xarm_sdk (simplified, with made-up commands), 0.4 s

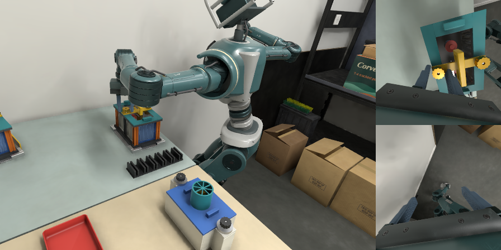R 101 -469 217, 0 0 -100, -98 -18 0, 110. L 363 312 144, 0 -1 -100, -84 -55 0, 38. Base. Camera -187 1073 613, 30 -82 -49, -91 -39 11
right.set_servo_cartesian([101.3, -469.0, 216.7, -179.9, -0.2, -79.9])
right.set_gripper_position(850)
left.set_servo_cartesian([362.9, 311.7, 143.7, 179.7, -0.6, -56.8])
left.set_gripper_position(294)
base.move(0.0, 0.0, 0.0)

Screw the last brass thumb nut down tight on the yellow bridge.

right.set_servo_cartesian([101.5, -469.0, 216.7, -179.9, -0.2, -79.9])
left.set_servo_cartesian([362.9, 311.5, 143.7, 179.7, -0.6, -57.3])
left.set_gripper_position(0)
